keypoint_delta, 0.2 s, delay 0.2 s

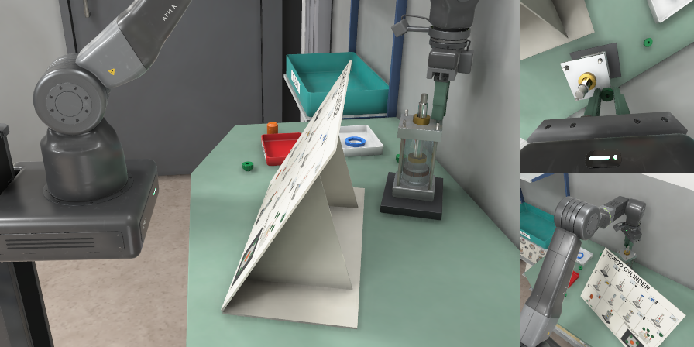R 326 355 989, 0 100 0, 40 0 92, 23. Base. Camera 531, -1 44 90, 100 2 0

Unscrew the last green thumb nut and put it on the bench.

R500499499527500522471500479 B500500500
